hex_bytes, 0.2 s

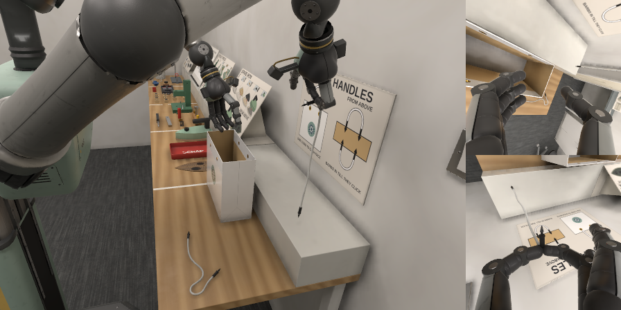R 196 177 638, 27 85 46, -30 -38 88, 0, tips 0 -10 129, 23 78 145, 0 6 131, -23 77 145. L 8 325 882, 44 84 -31, 49 -51 -71, 56, tips 0 38 145, 23 -36 147, 0 -36 147, -23 -36 147. Base. Camera 659, 2 45 89, 100 -4 0

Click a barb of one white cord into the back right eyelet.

8668038DF79984582AFFC80080080080080080080080080080080080080278D8D984A8358B58D8800800800800800800800800800800800800800800800
